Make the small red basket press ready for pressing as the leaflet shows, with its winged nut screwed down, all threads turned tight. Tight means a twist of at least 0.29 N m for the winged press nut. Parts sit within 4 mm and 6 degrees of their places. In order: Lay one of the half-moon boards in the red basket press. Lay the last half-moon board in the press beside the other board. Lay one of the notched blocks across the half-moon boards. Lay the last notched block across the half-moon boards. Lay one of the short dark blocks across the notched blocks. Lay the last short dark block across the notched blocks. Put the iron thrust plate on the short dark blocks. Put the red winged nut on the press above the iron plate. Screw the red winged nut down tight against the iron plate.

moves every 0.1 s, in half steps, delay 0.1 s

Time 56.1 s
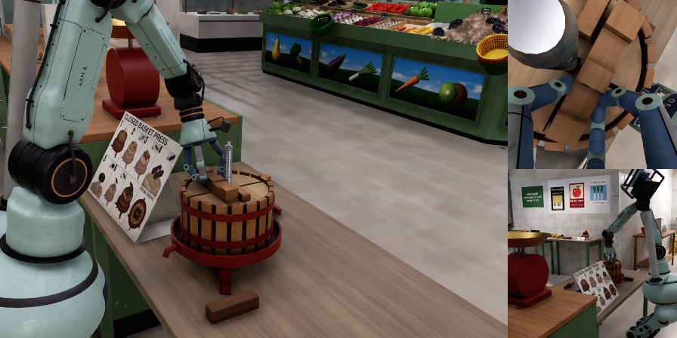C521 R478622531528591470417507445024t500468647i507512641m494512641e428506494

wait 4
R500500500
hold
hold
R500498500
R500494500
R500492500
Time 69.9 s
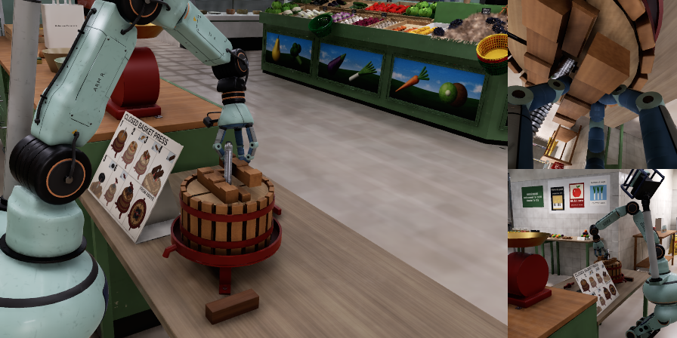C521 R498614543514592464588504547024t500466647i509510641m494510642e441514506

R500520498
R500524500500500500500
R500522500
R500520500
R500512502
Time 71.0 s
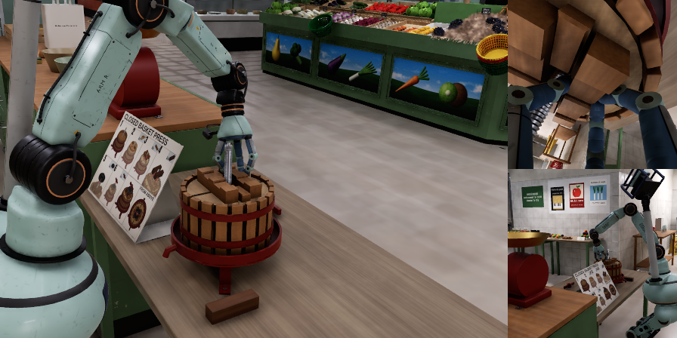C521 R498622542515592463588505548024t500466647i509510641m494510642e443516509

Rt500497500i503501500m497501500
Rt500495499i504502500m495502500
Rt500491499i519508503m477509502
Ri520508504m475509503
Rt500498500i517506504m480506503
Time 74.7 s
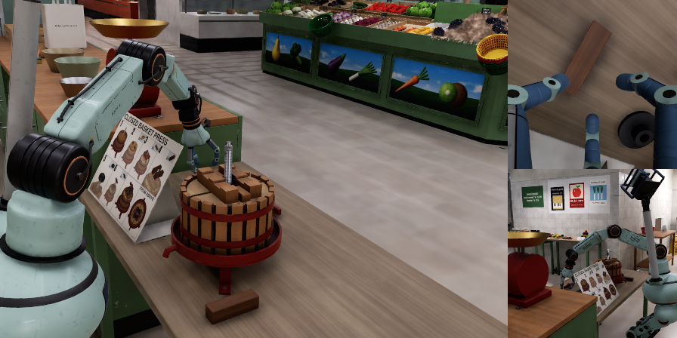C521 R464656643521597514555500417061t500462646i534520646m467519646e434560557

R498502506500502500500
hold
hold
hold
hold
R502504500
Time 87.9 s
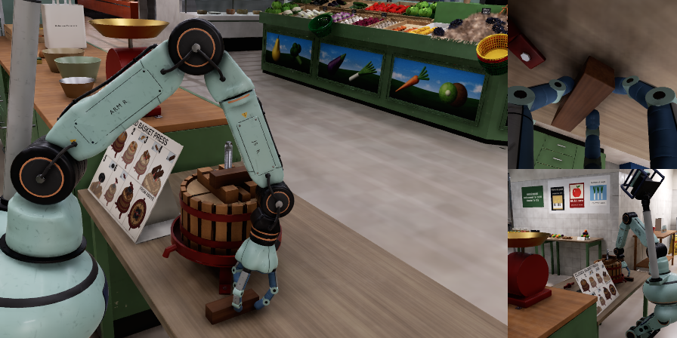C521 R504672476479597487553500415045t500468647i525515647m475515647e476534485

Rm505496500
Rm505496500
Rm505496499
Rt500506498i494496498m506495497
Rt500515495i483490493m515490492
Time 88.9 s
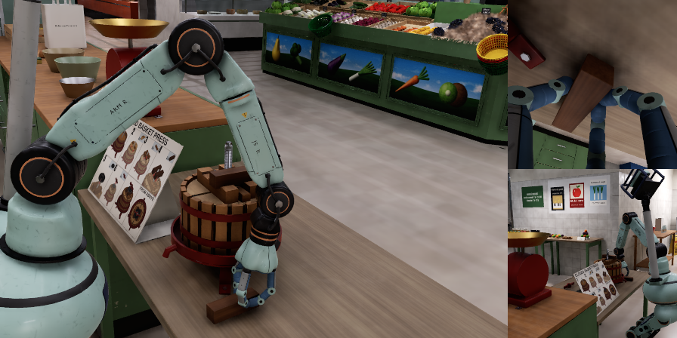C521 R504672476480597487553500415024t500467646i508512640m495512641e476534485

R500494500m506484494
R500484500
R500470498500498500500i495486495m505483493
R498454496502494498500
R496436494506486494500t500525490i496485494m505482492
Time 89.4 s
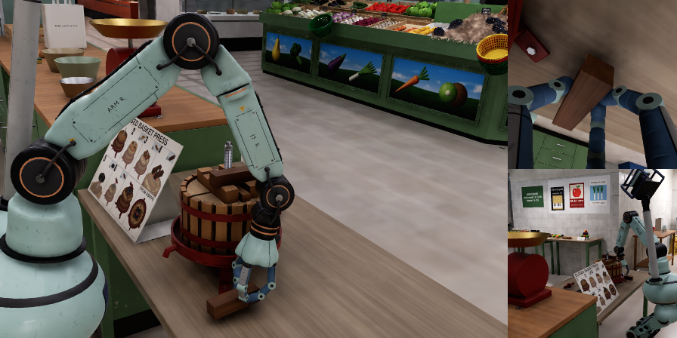C521 R504667476480597487554500416023t500467646i508511641m495511642e474531485

R490416497511470487500
R486400505518452477500m504482493
R477390514518434471500i497485495m503482493
R472386520516420469500
R470386528511414467500
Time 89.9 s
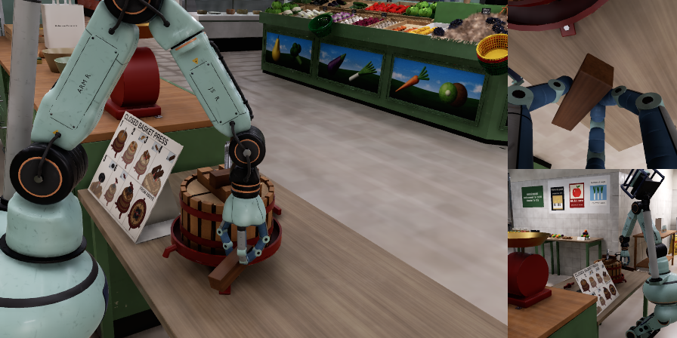C521 R501641477503600497584496446023t500467647i508511641m495511642e449512482

R471386534503412464500i498485495m502481493
R471384540496412468500
R470386548488412473500i499484496m501481494
R472388558482412477500
R471394564480414478500
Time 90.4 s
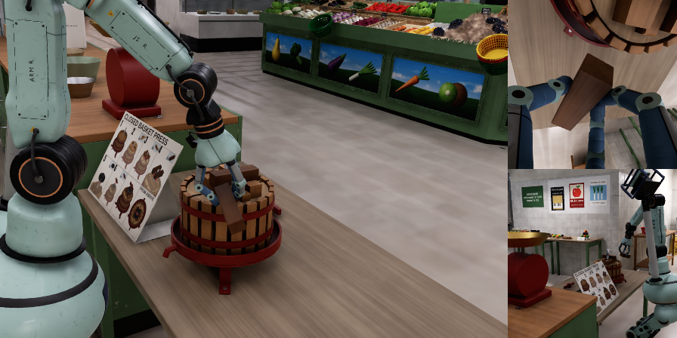C521 R493606491532594510588467533023t500467647i508510641m494510642e399501480

R471404568475416480500i500484495m500481494
R470418574473416480500
R474438584471418484500i501484496
R473456596469418488500t500527489m499481495
R474474604466418493500
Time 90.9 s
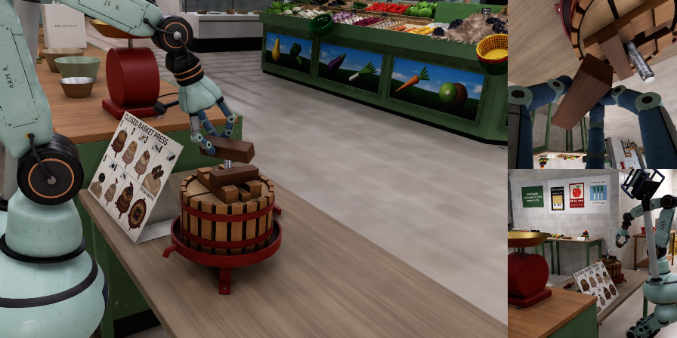C521 R485587510538591513537472588023t500466647i508510641m494510642e386503468

R474486608466418499500i502484496
R476494598468420504500
R482500581469426506500
R488512555475438508500
R494528528483454509500
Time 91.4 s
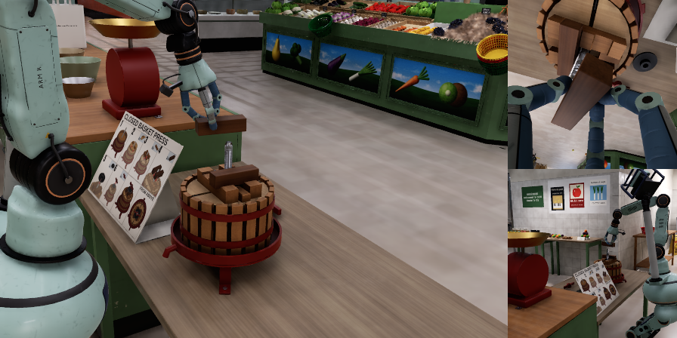C521 R479585536528595509465501594023t500466647i509510641m494510642e404501465

R497552510492474505500
R500574502498488502500
R500584500500496502500
R500578500
R500556500
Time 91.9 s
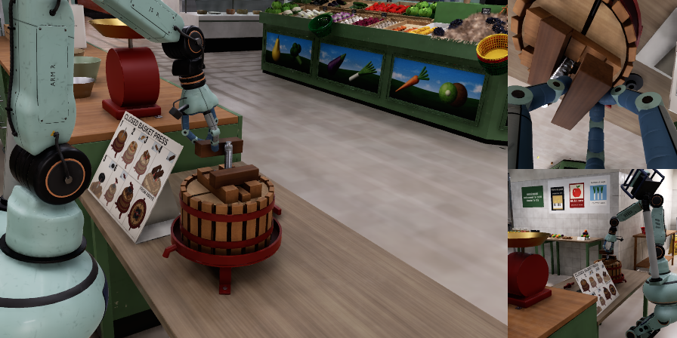C521 R478602538523597508449505586023t500466647i509510641m494510642e412501474

R500530498
R500512498
hold
hold
hold
R502500500t500527488i503484496m498481495
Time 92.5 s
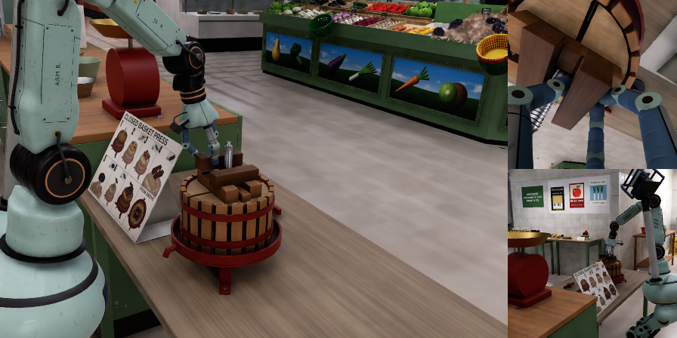C521 R478609538523597508449505586023t500466647i509510641m494510642e415501477

R504502500504502498500
R506504500508502499500
R506504498508502501500
R506506498506502500500
R504510498
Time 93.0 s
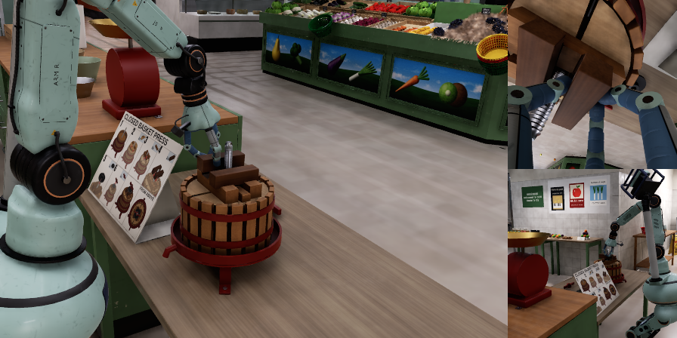C521 R480610538523597513450500587023t500466646i509510641m494510642e415501477

R502514498
R500514500
R500512500
R500510500
R500506500
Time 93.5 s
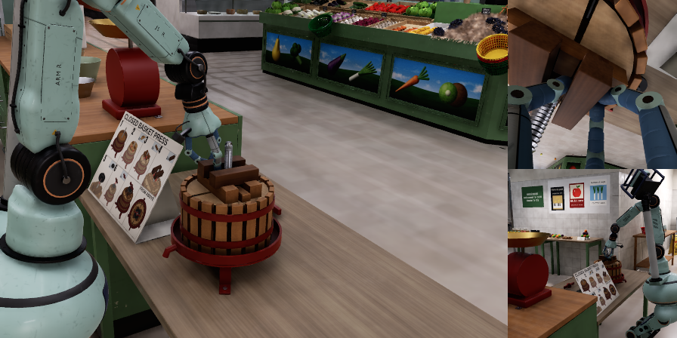C521 R480613538523596513451500587023t500466646i509510641m494510642e416502479

R500504500
hold
Rt500528488i503484497m497482496
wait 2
Rt500515496i500494499m499491499
Rt500499500i500500499m501500500
Rt500498500i502501500m498501500
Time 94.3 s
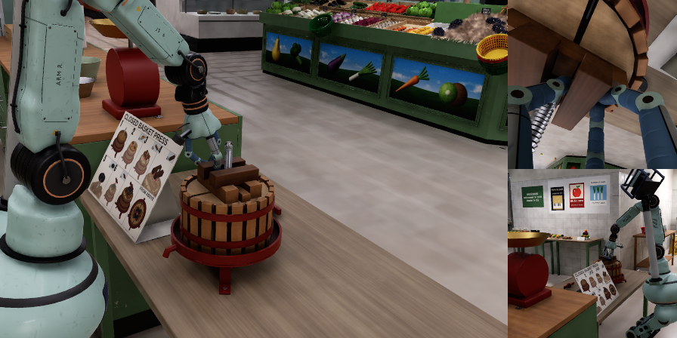C521 R480614538523596513451500587024t500466646i509510641m494510642e417502479

Rt500496500i504502500m496502500
Rt500492500i516507503m483507502
Rt500491499i522508504m474510503
Rt500496500i518506504m472509503
Rt500503500m485504503
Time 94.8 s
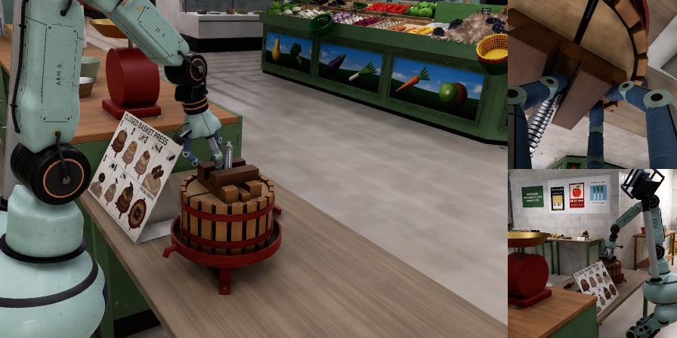C521 R480614538523596513451500587046t500457647i521516643m481516644e417502479

Rt500507501i504501502m495500502
Rm501498501
Rt500503500i501500501
hold
hold
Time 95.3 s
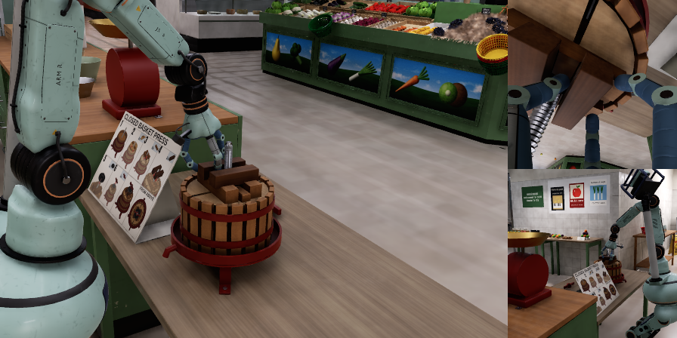C521 R480614538523596513451500587059t500462647i532519647m467519647e417502479

R500492500
R498478500502502500500t500501500i499499500m501500500
R498458504506506498500t500505499i494496499m506497499
R495442514512510499500t500501500i499499500m501500500
R491440537520518500500m501499500
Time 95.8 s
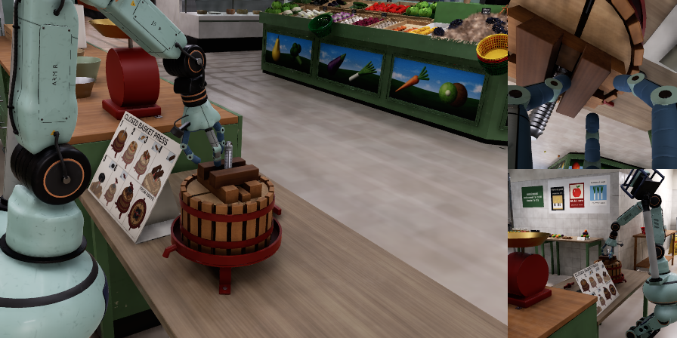C521 R480607538524596515453498588054t500465646i530517646m470518646e414501476

R489446563524526502500
R489470585524530506500m499500500
R490500600521532512500
R494530602517532517500
R497552598510532523500
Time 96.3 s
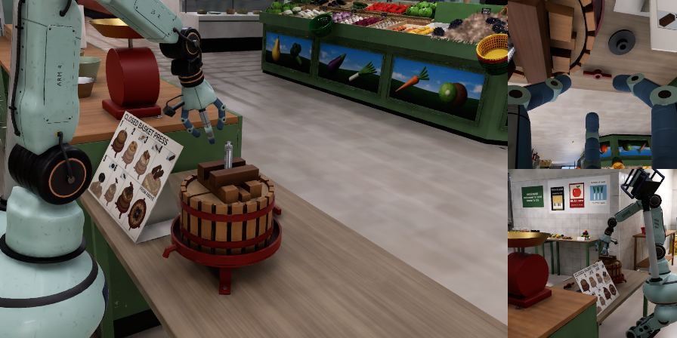C521 R477599559525593527479478595056t500464647i531518647m469518646e415501476

R499576592506532525500
R503594589504532526500
R508604583498532532500
R510608575491530537500
R512610573485530539500
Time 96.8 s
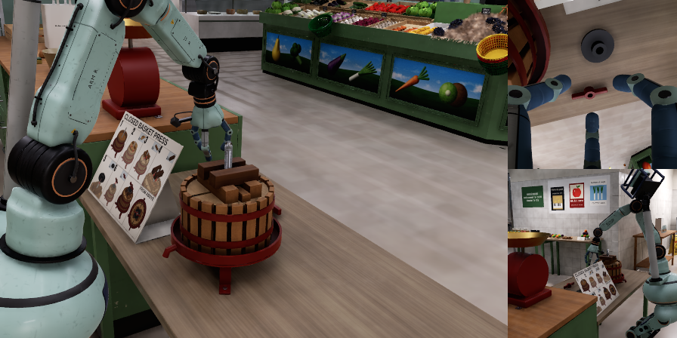C521 R477623583507597523515477596056t500464647i531518647m469518646e434510504

R515608567479528537500
R512604555482522531500
R507594541486514521500
R504574520493508512500
R502554506
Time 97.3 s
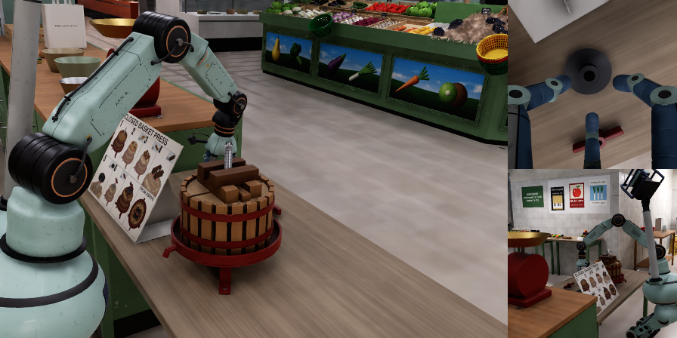C521 R479652598482598507539501592056t500464647i531518647m469518646e453539533

R500530500
R500514500
hold
hold
hold
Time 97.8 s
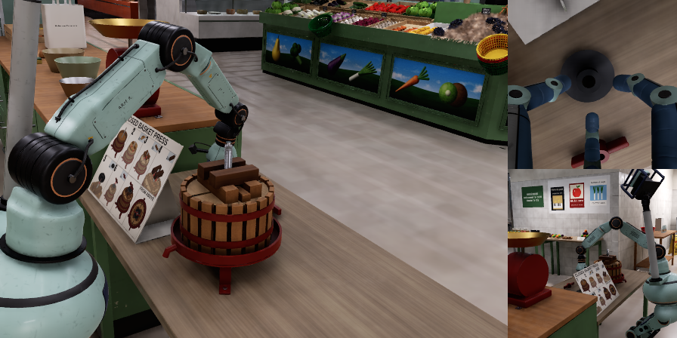C521 R479656598482598508539500592056t500464647i531518647m469518646e454541535

R500502500
R500506500
R500516500
R500530500
R500542500
R500550500i499500500
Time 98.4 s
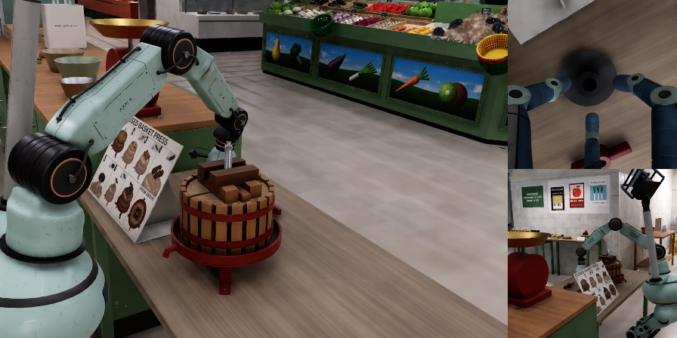C521 R479661598482598508539500592056t500464647i531518647m469518646e455543536

R500550500t500506499i492495498m508496498
R500542500t500505500i496498500m504498500
R500526500t500505500i496498500
R500512500t500504500i497498501m502499501
R500504500t500505500i496498500m503498500
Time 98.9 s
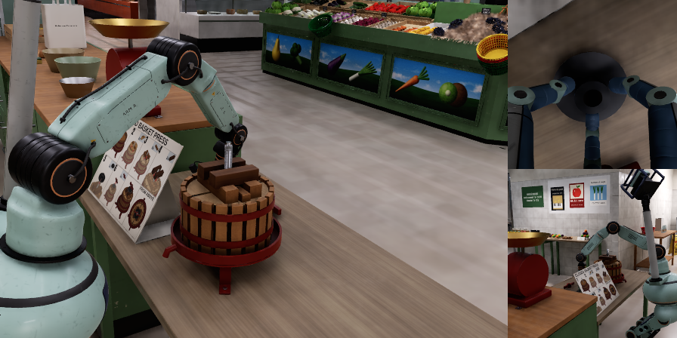C521 R479672598482598508539500592046t500469646i526515646m473516646e457550539

Ri496498500m504498500
Rt500504500i499500500m504498500
Rt500504500m503498500
Rt500499500m501499500
Rt500509496i486491494m511493495
Rt500519492i475485487m523487488
Rt500519492i476485487m523487488
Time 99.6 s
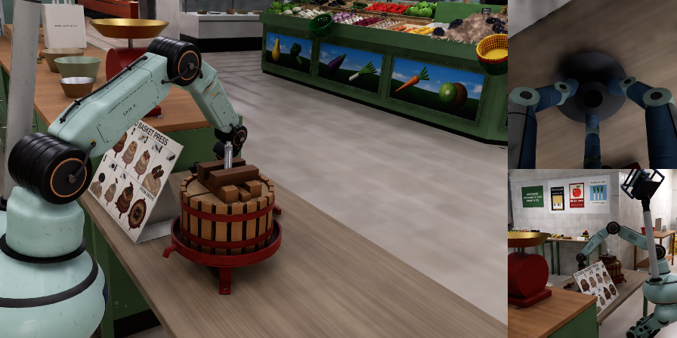C521 R479672598482598508539500592036t500475646i522514646m478513646e457550539

hold
Rm521487489
hold
R500498500
R500496500502502496500
R500488500505508490500
R498478500509512485500t500519491i476485486m522486487
R498464498514518479500t500522490i474483484m526485485
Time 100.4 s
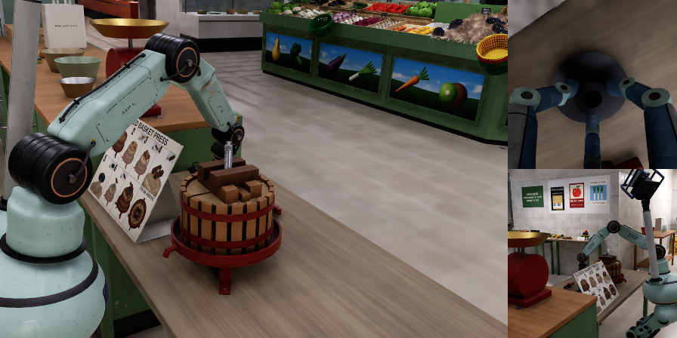C521 R479671598488599511542495590034t500475646i521513646m478513646e456548539

R500450498516524475500t500524488i471481481m529483482
R500434498518528473500t500525487i470481480m530483481
R500422498522530476500
R505410488524530480500i470481480
R508404477521530484500
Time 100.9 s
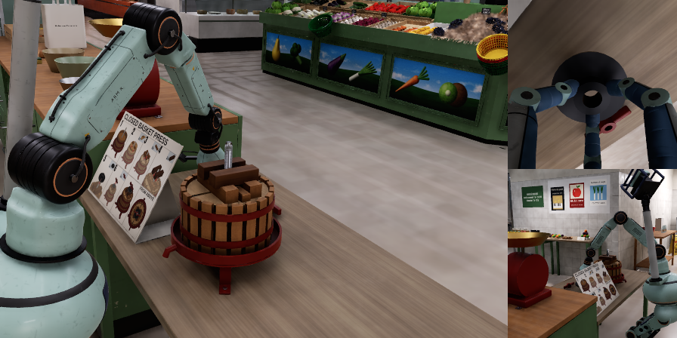C521 R480652598517594530560466572033t500475646i521513646m479513646e445528527

R513396463517530489500
R516392453514528497500
R516392447512528503500
R515392441512528505500
R513394437512526507500
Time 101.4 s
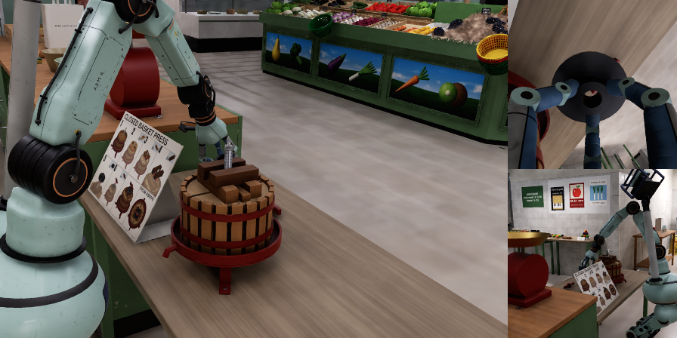C521 R484626587528589536574456551033t500475646i521513646m479512646e437513510

R513392433509526509500
R511394431507524511500
R513392429505524514500
R512398423500524522500
R512408421498524528500
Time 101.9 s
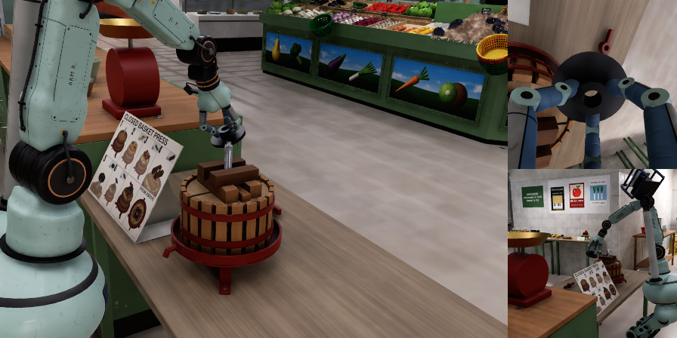C521 R488595565526590535590464526033t500475646i521513646m479512646e420502483

R512424417494524530500i471480480m528482481
R511438411492524531500
R509466410490522531500
R511488411488518529500
R510508423488514523500
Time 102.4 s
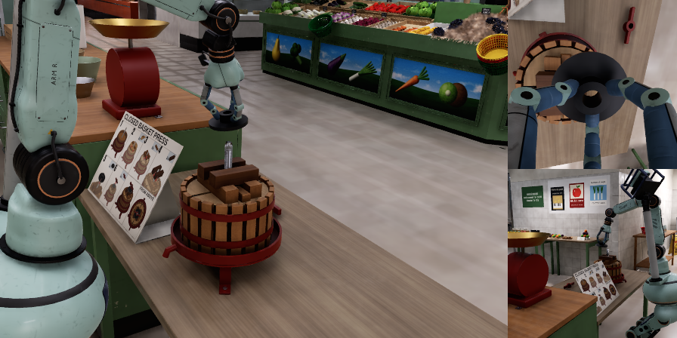C521 R490583543508596526599490509033t500475646i521513646m479512646e415501479

R509518440491508517500
R503518462493504510500
R501510482498502504500
R501504492
hold
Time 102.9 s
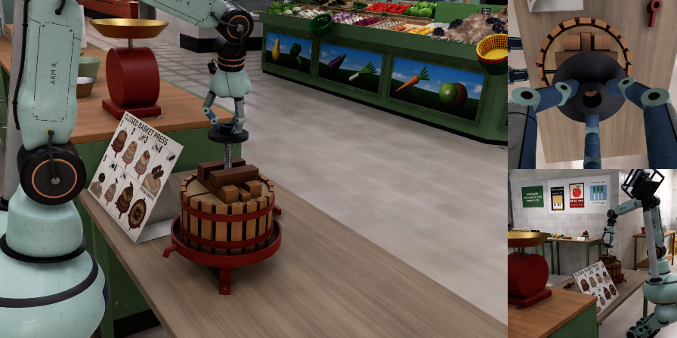C521 R491587531499598520600501503033t500475646i521513646m479512646e417502480

hold
hold
R500496500498500500500
hold
R502498500498500500500
R502500500496500500500
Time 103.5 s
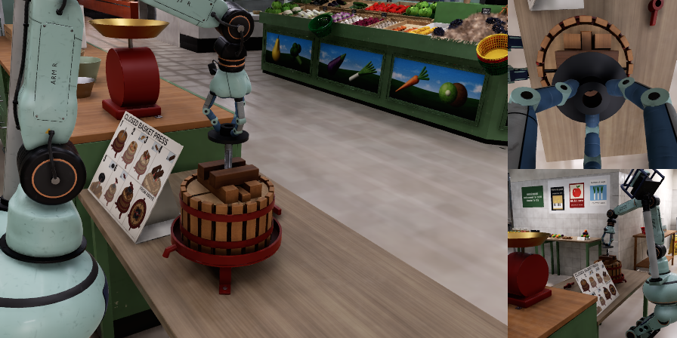C521 R491587531499598519600501503033t500475646i521513646m479512646e417502481

R502504500
R500506500
R500510500
R500512500
R500516500
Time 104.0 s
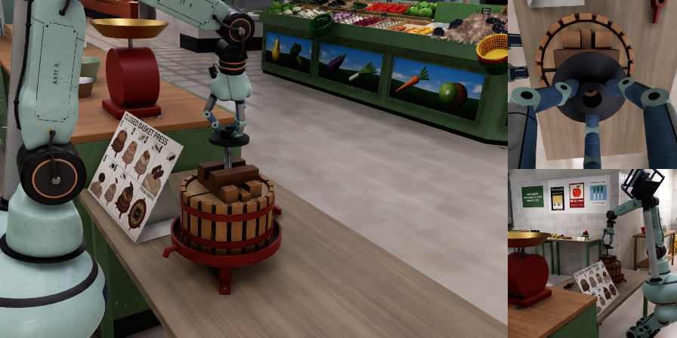C521 R492590531499598518600501503033t500475646i521513646m479512646e419502481

R500518498
R500522500
R498526500
R498532500
R500536498
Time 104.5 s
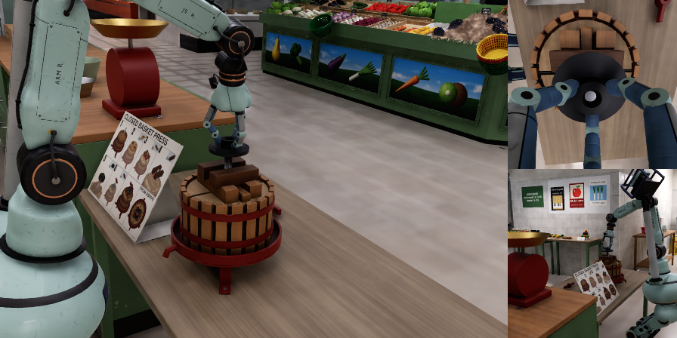C521 R492597531499598518600501503033t500475646i521513646m479512646e421503483

R500534498
R500528500i472479481m528481481
R500516500
R500506500
hold
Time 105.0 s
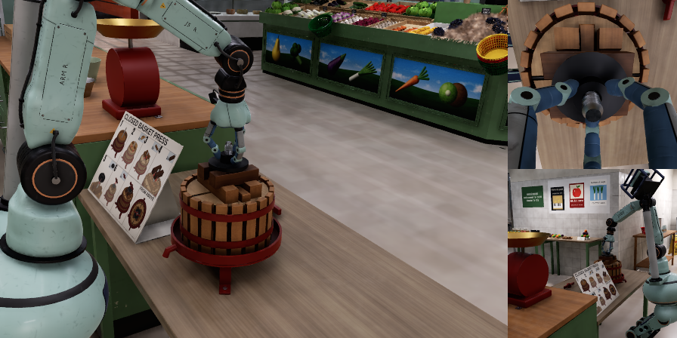C521 R492605531499598518600501503034t500475646i521512646m479512646e424503484

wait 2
R500500500t500514494i485489492m515490492
Rt500499500i499500500m501500500
Rt500498500i502501500m498501500
Rt500496500i503502500m497502500
Rt500493500i507504500m493504500
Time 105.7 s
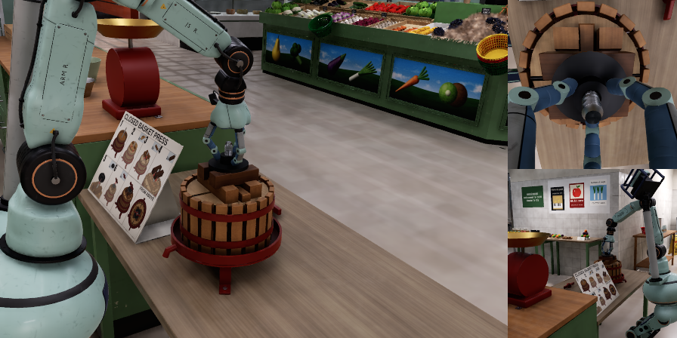C521 R492606531499598518600501503038t500472646i523513647m477513646e424503484

Rt500492500i508505500m492505500
Rt500495500i506503500m494503500
Ri502501500m497502501
Rm498501501
Rm498501501
hold
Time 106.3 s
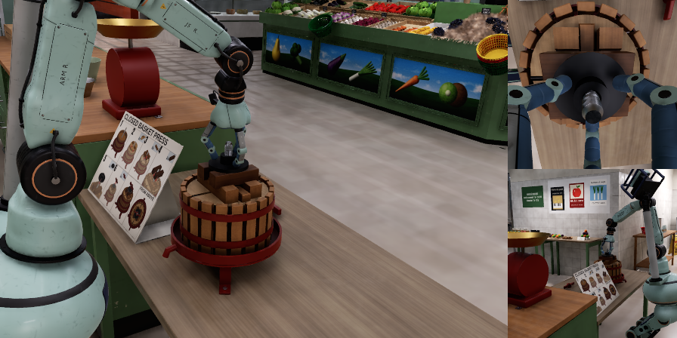C521 R492606531499598518600501503053t500465646i530517646m471517646e424503484

hold
R500494500
R500484500m498502501
R502466506m499501500
R507450517500500498500t500499500i501501500
R515444537505498490500
R522448556507496483500
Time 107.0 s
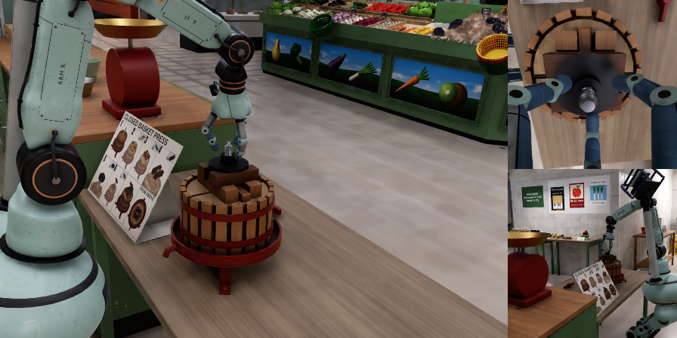C521 R493597534501598518600499503055t500465646i530517646m469518647e422503483

R527472572510492475500
R532500585512490471500
R537530591514490469500
R537556589512490469500
R534576585510490473500
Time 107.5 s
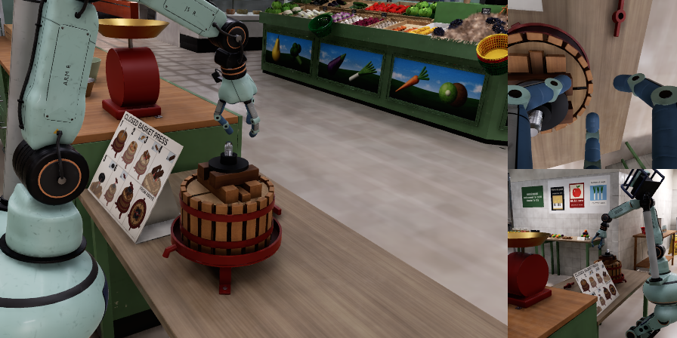C521 R501594554520594528597476509056t500464646i531518646m469518647e425504486

R532588583508488477500
R532594583503488482500
R532596581501488488500
R530596579501488492500
R530598577501486492500
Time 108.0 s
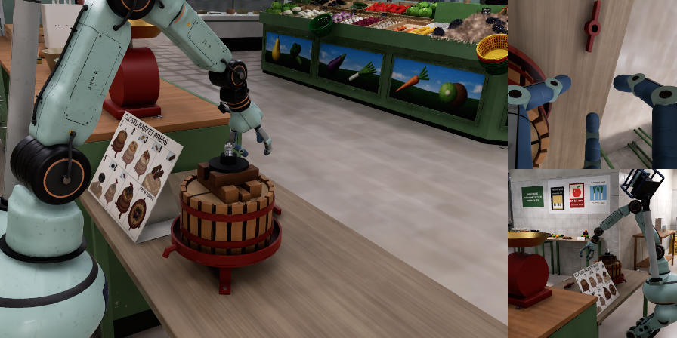C521 R511620579534587535589458519056t500464646i531518646m469518647e444516507

R529596572498486494500
R527596570496486500500
R527592568493486508500
R525582564491484513500
R524572558489484517500
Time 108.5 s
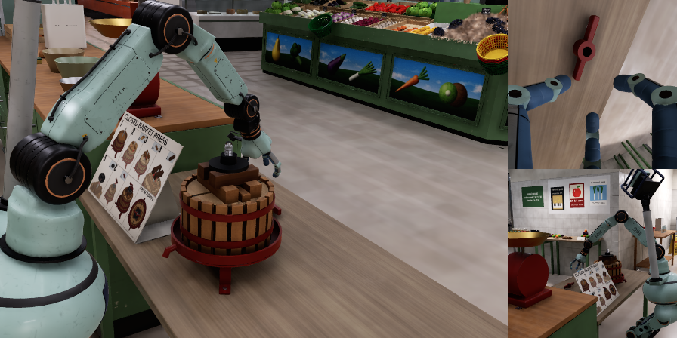C521 R518642597530589536586459531056t500464646i531518646m469518647e456532523

R520558550489484517500
R513542535491486517500
R507526519495490516500
R504514506497494510500
R502506502498496506500
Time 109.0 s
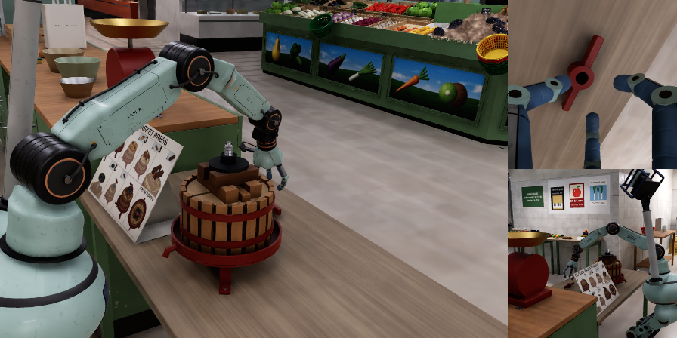C521 R522657609510595529586477545056t500464646i531518646m469518647e465553534

R500502500
hold
hold
R500502498
R500506500
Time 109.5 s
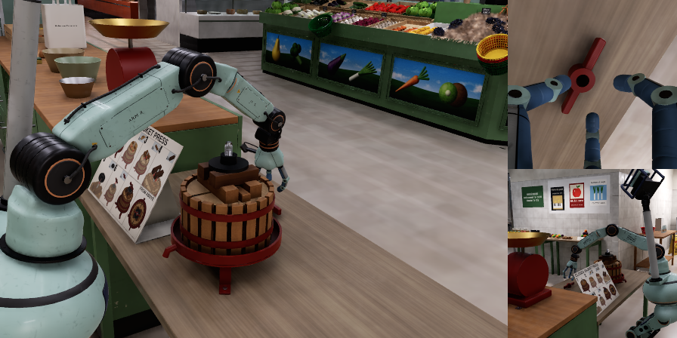C521 R522658609507596528586480547056t500464646i531518646m469518647e466556534

R500516500
R500528500
R500544498
R500554498
R500550500t500507499i491495498m509495498
